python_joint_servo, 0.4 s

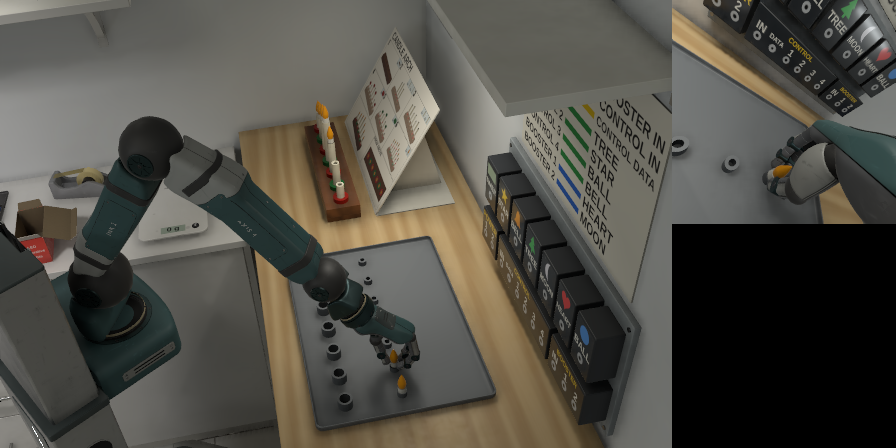R joints 54 24 117 2 0, 388 -425 34, 0 0 -100, 59 -81 0, 11, tips 15 32 124, 24 57 126, 6 58 125. Torso joints 568. Base. Camera -260 -1078 1131, 49 59 -64, 73 -68 -7
arm.servo_j([0.942, 0.419, 2.047, 0.033, -0.004])
arm.gripper.move(0.011)
arm.move_thumb(0.015, 0.032, 0.124)
arm.move_index(0.024, 0.057, 0.126)
arm.move_middle(0.006, 0.058, 0.125)
torso.move(0.568)
base.move(0.000, 0.000, 0.000)

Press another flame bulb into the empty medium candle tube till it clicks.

arm.servo_j([0.877, 0.325, 2.072, 0.100, -0.001])
arm.gripper.move(0.010)
arm.move_thumb(0.016, 0.032, 0.124)
arm.move_index(0.024, 0.056, 0.125)
arm.move_middle(0.006, 0.059, 0.125)
